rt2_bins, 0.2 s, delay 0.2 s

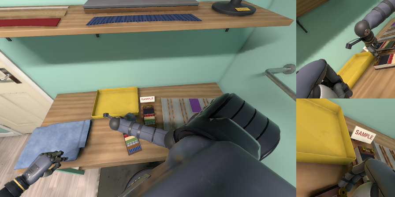R 464 -196 49, 0 0 -100, 32 -95 0, 16, tips 15 31 124, 24 62 126, 6 62 125, -10 42 56, -22 41 51. L 452 177 190, 18 -46 -87, -30 81 -50, 0, tips 21 -44 80, 18 -48 125, 6 -44 75, -10 -40 66, -22 -38 60. Base. Head -42 52. Camera 106 -50 796, 46 -41 -79, -67 -74 0

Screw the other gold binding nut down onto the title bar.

0 128 128 129 130 128 204 171 128 128 128 128 128 128 128 128 128 128 128 132 128 127 130 128 128 128 128 128 128 255 128 128 128 128 128 128 128 128 128 128 128 128 128 128 128 128 128 128 128 128
